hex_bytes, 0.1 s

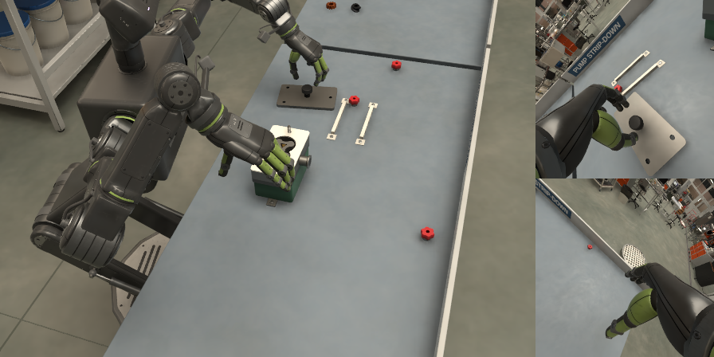R -71 736 730, 0 100 0, 99 0 -16, 96, tips 15 -12 123, 21 106 124, 4 106 125, -13 107 122, -28 104 102. L 45 1017 1386, -1 100 0, -90 -1 43, 50, tips 15 -14 124, 24 -79 125, 6 -79 125, -10 -40 67, -22 -39 60. Base. Camera 1092, -5 72 70, 100 7 0

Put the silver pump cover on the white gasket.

800800800800800800000800800800800800800800800800800800800800800800805806825800800800798800800800800800800800800800800800800800800800800800800
